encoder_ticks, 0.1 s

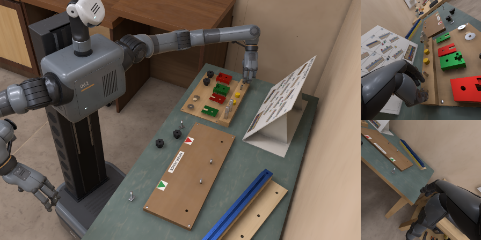R joints -49 63 69 139 103 -77 -9, 339 -420 183, 0 0 -100, 91 42 0, 96, tips 17 -13 122, 29 106 123, 6 107 125, -18 107 121. L joints -1 74 26 55 100 -97 -81, 366 701 47, 0 -1 -100, -70 71 -1, 26, tips 17 -26 123, 25 -68 125, 6 -68 124, -13 -40 67. Torso joints 627. Camera 1068 -648 1179, -45 55 -70, 74 67 6
1489,2767,2830,3631,3219,1173,1946,96,17,-13,122,29,106,123,6,107,125,-18,107,121,2040,2894,2347,2678,3186,945,1131,26,17,-26,123,25,-68,125,6,-68,124,-13,-40,67,627

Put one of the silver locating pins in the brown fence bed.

1489,2767,2829,3630,3219,1174,1946,96,17,-13,122,29,106,124,6,107,125,-18,107,121,2037,2885,2345,2674,3179,955,1120,26,17,-25,123,26,-68,124,6,-68,124,-13,-40,67,627
